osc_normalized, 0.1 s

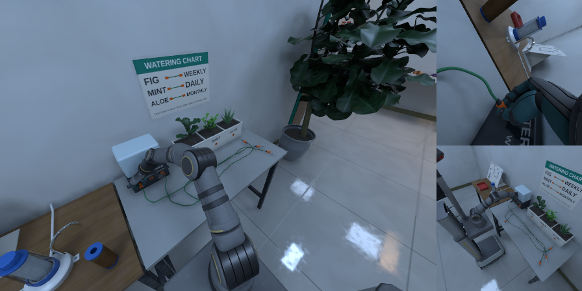R 604 114 58, 34 -1 -94, 4 100 0, 9, tips 17 26 104, 18 49 106, 3 47 104. Base. Camera 4 103 689, 59 -50 -63, -65 -76 0

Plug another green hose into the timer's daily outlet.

[0.000, 0.000, 0.000, 0.000, 0.000, 0.000, 0.71, 0.001, -0.012, 0.000, 0.000, 0.008, 0.002, -0.001, 0.009, 0.000, 0.000, 0.000, 0.000]
